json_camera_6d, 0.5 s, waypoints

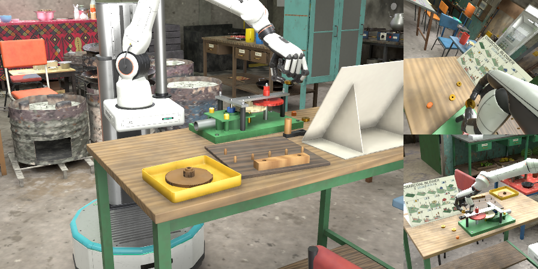R 321 -184 1677, 2 96 29, 83 14 -54, 11, tips 25 43 154, 25 87 157, 9 64 90, -14 60 80, -31 59 72. Base. Camera 440, -1 -96 -29
{"arm": {"position": [0.321, -0.184, 1.677], "rotation": [0.555, -0.253, 0.792, 0.831, 0.143, -0.537], "gripper": 0.011, "thumb": [0.025, 0.043, 0.154], "index": [0.025, 0.087, 0.157], "middle": [0.009, 0.064, 0.090], "ring": [-0.014, 0.060, 0.080], "little": [-0.031, 0.059, 0.072]}, "base": [0.000, 0.000, 0.000]}

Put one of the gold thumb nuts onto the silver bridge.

{"arm": {"position": [0.300, -0.175, 1.669], "rotation": [0.515, -0.260, 0.817, 0.857, 0.145, -0.495], "gripper": 0.000, "thumb": [0.025, 0.050, 0.152], "index": [0.026, 0.080, 0.154], "middle": [0.009, 0.063, 0.090], "ring": [-0.014, 0.060, 0.080], "little": [-0.031, 0.059, 0.072]}, "base": [0.000, 0.000, 0.000]}
